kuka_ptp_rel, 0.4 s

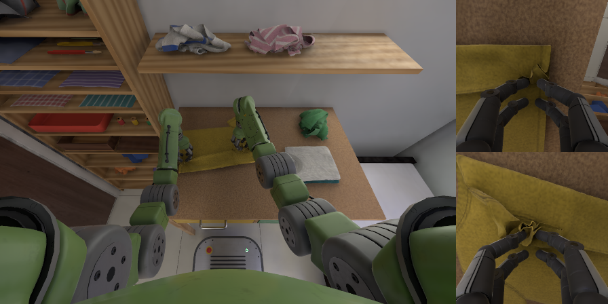R joints -14 29 32 31 140 117 36, 609 -73 828, -5 -3 -100, -48 88 0, 14, tips 18 -16 146, 18 14 146, -18 14 146, -18 -14 146. L joints 3 11 30 63 56 -142 -31, 535 223 826, -9 -1 -100, -12 99 0, 12, tips 18 15 146, 18 -13 146, -18 -13 146, -18 13 146. Torso joints 714. Base. Head 0 57. Camera 104 1 1547, 54 0 -84, 0 -100 0

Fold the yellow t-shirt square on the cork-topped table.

R: GRIP(42.6)
R: SET_thumb({thumb_x 0.3, thumb_y -10.3, thumb_z 0.0})
R: SET_index({index_x 0.0, index_y 9.0, index_z -0.1})
R: SET_middle({middle_x 0.0, middle_y 10.5, middle_z -0.1})
R: SET_ring({ring_x 0.0, ring_y -10.5, ring_z -0.1})
L: PTP_REL {A1 0.81, A2 -0.22, A3 0.14, A4 0.17, A5 0.07, A6 -0.19, A7 -0.69}
L: GRIP(42.4)
L: SET_thumb({thumb_x 0.0, thumb_y 10.2, thumb_z 0.0})
L: SET_index({index_x 0.0, index_y -9.8, index_z -0.3})
L: SET_middle({middle_x 0.0, middle_y -11.0, middle_z -0.3})
L: SET_ring({ring_x 0.0, ring_y 11.0, ring_z -0.3})
